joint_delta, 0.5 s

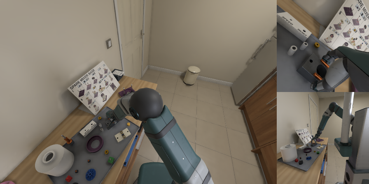R joints -54 43 108 -9 -4, 392 475 34, 4 -1 -100, 55 84 2, 58, tips 15 10 124, 24 83 125, 7 83 126. Torso joints 686. Base. Camera 19 190 780, 69 15 -71, 21 -98 0

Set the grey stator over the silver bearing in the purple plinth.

R500500500500500477t502531495i499481498m499482496 B500500500
